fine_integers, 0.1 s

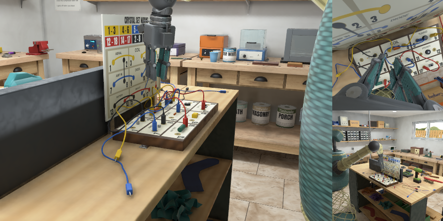R 669 -94 1059, 13 -5 -99, -34 -94 0, 24. Base. Camera 52 684 1219, 57 -77 -27, -80 -60 2
66861,-9370,105857,30624,-5386,2099,2407,0,0,0

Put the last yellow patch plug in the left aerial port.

66163,-6953,107134,30376,-6444,2077,2407,4,1,2
